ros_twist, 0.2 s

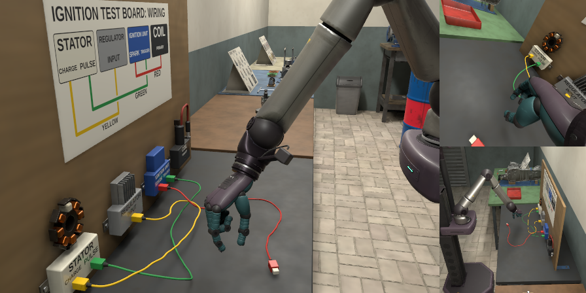R 513 272 77, -14 16 -98, 76 64 0, 15, tips 15 26 124, 15 69 125, 6 43 74, -10 41 66, -22 39 59. Base. Camera 384 954 515, 21 -92 -32, -98 -22 0

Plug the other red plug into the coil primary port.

twist: {linear: {x: -0.136, y: -0.111, z: -0.041}, angular: {x: 0.57, y: 0.36, z: -0.58}}
gripper: {position: 0.015}
thumb: {thumb_x: 0.000, thumb_y: 0.000, thumb_z: 0.000}
index: {index_x: 0.000, index_y: 0.000, index_z: 0.000}
middle: {middle_x: 0.000, middle_y: 0.000, middle_z: 0.000}
ring: {ring_x: 0.000, ring_y: 0.000, ring_z: 0.000}
little: {little_x: 0.000, little_y: 0.000, little_z: 0.000}
cmd_vel: {linear: {x: 0.000, y: 0.000}, angular: {z: 0.00}}
